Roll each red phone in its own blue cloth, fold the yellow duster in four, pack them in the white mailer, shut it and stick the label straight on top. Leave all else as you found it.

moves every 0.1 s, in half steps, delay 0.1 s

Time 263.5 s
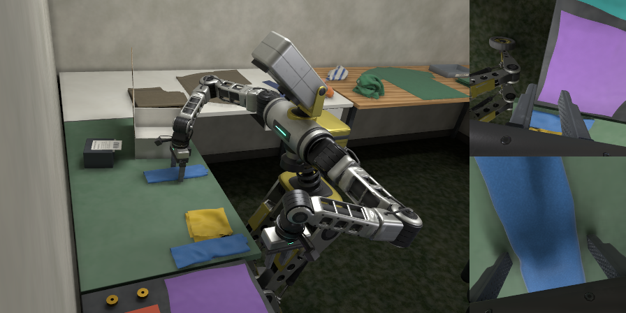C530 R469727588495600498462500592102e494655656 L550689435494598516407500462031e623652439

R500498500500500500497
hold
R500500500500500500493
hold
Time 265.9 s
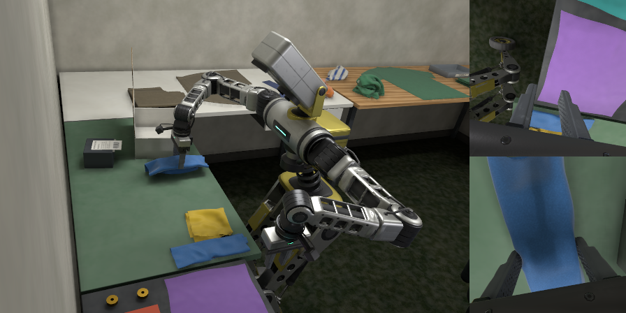C530 R470713588495600498462500592071e495651658 L550689435494598516407500462031e623652439

R506436502
R506436502
R504436501
R504436501e501474498
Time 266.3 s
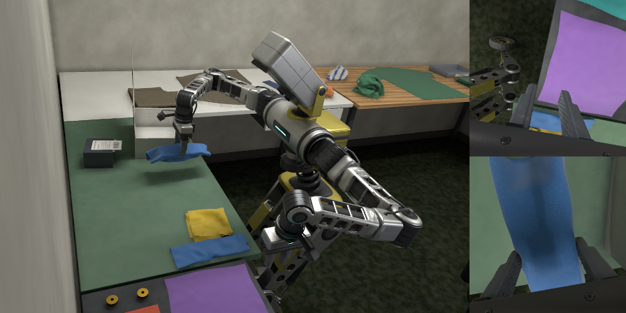C530 R471700588495600498462500592071e496647658 L550689435494598516407500462031e623652439

R506436502
R506444502
R503454503
R501474503
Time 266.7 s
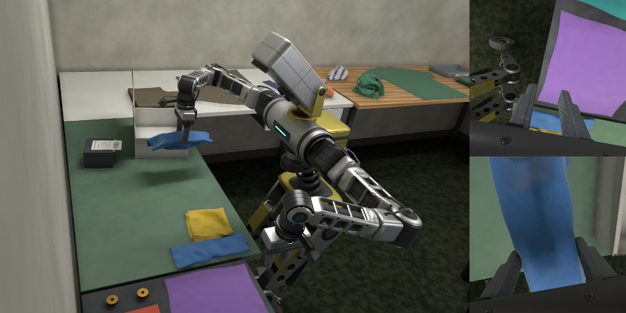C530 R472685589495600498462500592071e496643658 L550689435494598516407500462031e623652439

R500490500
hold
hold
hold
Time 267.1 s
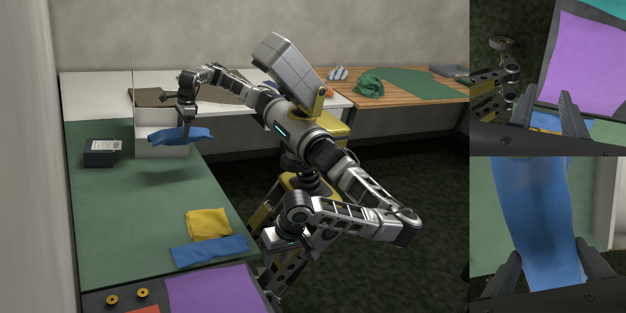C530 R472682589495600498462500592071e496642658 L550689435494598516407500462031e623652439

hold
hold
hold
hold
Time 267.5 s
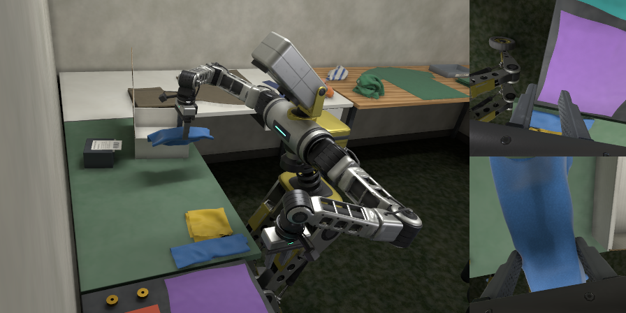C530 R472682589495600498462500592071e496642658 L550689435494598516407500462031e623652439

hold
hold
hold
hold
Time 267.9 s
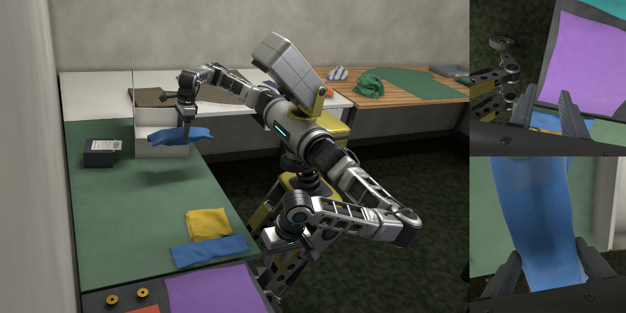C530 R472682589495600498462500592071e496642658 L550689435494598516407500462031e623652439

hold
R500498506500494500500
R498498516500488500500
R496498528500480500500
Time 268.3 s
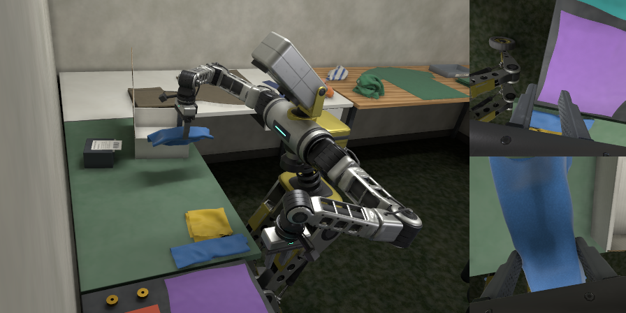C530 R472682590495600498459500591071e496642658 L550689435494598516407500462031e623652439

R493496538500472500500
R492496546500468500500
R491496548500466500500
R491496548500466500500
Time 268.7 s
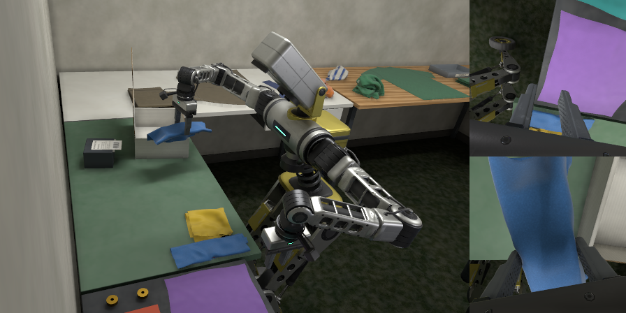C530 R471681599496600497440500580071e501644664 L550689435494598516407500462031e623652439

R491494548502466501500
R491494550502466501500
R491496550500464500500
R491496548500464500500
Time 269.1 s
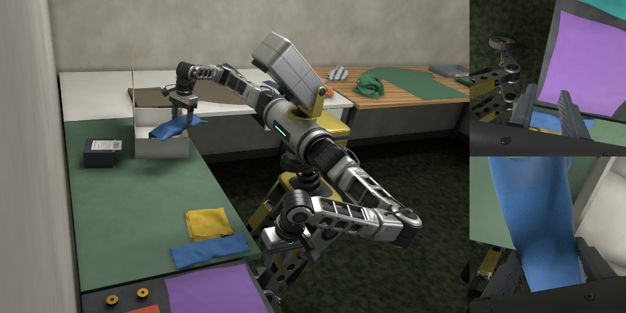C530 R469680609497600496422500562071e507645669 L550689435494598516407500462031e623652439

R491496548500466500500
R488496551500466500500
R485498554500466500500
R480500557502468501500
